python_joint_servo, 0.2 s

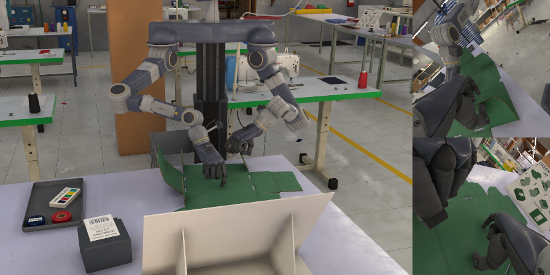R joints 29 68 -99 88 46 -49 38, 521 -12 13, 1 0 -100, 82 57 1, 41, tips 13 10 119, 15 88 121, 7 43 74, -10 40 66, -21 39 60. L joints 52 35 -68 102 71 -83 -49, 417 80 60, 3 -15 -99, -18 97 -15, 13, tips 17 -28 104, 18 -68 105, 6 -44 71, -10 -40 63, -21 -40 56. Torso joints 647. Base. Camera 1942 -93 732, -93 3 -36, 4 100 0
right.servo_j([0.503, 1.193, -1.733, 1.539, 0.799, -0.854, 0.662])
right.gripper.move(0.041)
right.move_thumb(0.013, 0.010, 0.119)
right.move_index(0.015, 0.088, 0.121)
right.move_middle(0.007, 0.043, 0.074)
right.move_ring(-0.010, 0.040, 0.066)
right.move_little(-0.021, 0.039, 0.060)
left.servo_j([0.915, 0.618, -1.183, 1.772, 1.239, -1.442, -0.850])
left.gripper.move(0.013)
left.move_thumb(0.017, -0.028, 0.104)
left.move_index(0.018, -0.068, 0.105)
left.move_middle(0.006, -0.044, 0.071)
left.move_ring(-0.010, -0.040, 0.063)
left.move_little(-0.021, -0.040, 0.056)
torso.move(0.647)
base.move(0.000, 0.000, 0.000)

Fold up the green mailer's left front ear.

right.servo_j([0.505, 1.173, -1.751, 1.518, 0.794, -0.830, 0.650])
right.gripper.move(0.039)
right.move_thumb(0.013, 0.009, 0.119)
right.move_index(0.017, 0.084, 0.121)
left.servo_j([0.888, 0.603, -1.220, 1.753, 1.213, -1.383, -0.841])
left.gripper.move(0.019)
left.move_thumb(0.017, -0.023, 0.106)
left.move_index(0.017, -0.070, 0.107)
left.move_middle(0.006, -0.044, 0.074)
left.move_ring(-0.010, -0.040, 0.066)
left.move_little(-0.021, -0.039, 0.059)
torso.move(0.646)
base.move(0.000, 0.000, 0.001)
